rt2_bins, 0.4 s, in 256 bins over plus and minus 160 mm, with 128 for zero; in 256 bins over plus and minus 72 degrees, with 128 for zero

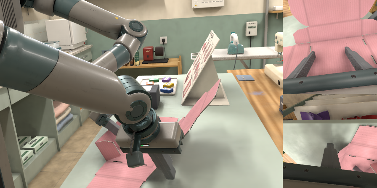R 657 -186 27, 19 48 -86, -98 16 -13, 0. L 543 13 19, 79 -6 -61, -8 -100 0, 100. Base. Camera 762 -779 406, -25 92 -29, 97 24 -7

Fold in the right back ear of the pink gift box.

0 90 124 141 127 118 122 255 128 128 128 128 128 128 56 128 128 128
